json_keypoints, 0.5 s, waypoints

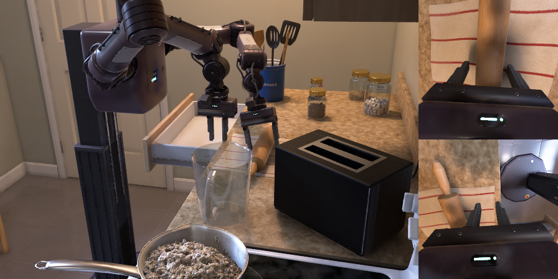R 371 -130 1018, 0 0 -100, -100 4 0, 30. L 492 -17 946, 23 -34 -91, -96 4 -26, 80. Base. Camera 695 -1361 1559, -25 88 -40, 96 26 -4
{"right": {"points": [371.3, -129.2, 1137.5, 396.1, -130.8, 1017.5, 346.1, -128.8, 1017.6]}, "left": {"points": [464.1, 23.8, 1055.0, 444.0, -14.4, 932.4, 540.4, -18.6, 958.7]}, "base": [0.0, 0.0, 0.000]}

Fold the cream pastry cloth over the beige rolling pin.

{"right": {"points": [373.4, -127.6, 1123.9, 398.3, -129.1, 1003.9, 348.3, -127.2, 1004.0]}, "left": {"points": [461.5, 26.1, 1082.5, 441.5, -12.2, 959.9, 537.9, -16.3, 986.2]}}
